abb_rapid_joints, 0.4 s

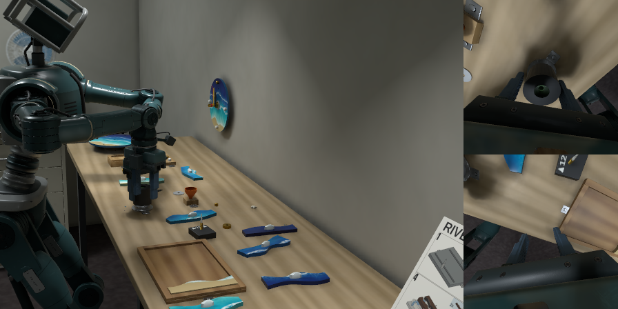R joints 98 77 -97 123 -89 89 -3, 363 -321 138, 1 0 -100, 77 -64 0, 50. L joints 80 5 -97 101 79 -85 44, 340 -62 46, 0 0 -100, -80 -60 0, 66. Torso joints 415. Base. Camera 443 -1934 667, 9 96 -25, 100 -9 2
T_ROB_R: MoveAbsJ [97.8,76.5,-97.4,123.3,-88.6,88.8,-3.4], vmax, fine, tool0;
T_ROB_R: g_MoveTo 50.3;
T_ROB_L: MoveAbsJ [80.5,4.9,-96.6,100.8,79.2,-84.9,44.1], vmax, fine, tool0;
T_ROB_L: g_MoveTo 66.2;
Set_torso [414.9];
Set_base [0.0,0.0,0.0];

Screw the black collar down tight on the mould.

T_ROB_R: MoveAbsJ [97.7,76.5,-97.5,123.3,-88.7,88.7,-3.4], vmax, fine, tool0;
T_ROB_L: MoveAbsJ [77.3,5.1,-93.7,100.8,76.4,-88.0,92.9], vmax, fine, tool0;
Set_torso [415.9];
Set_base [0.0,0.1,0.0];
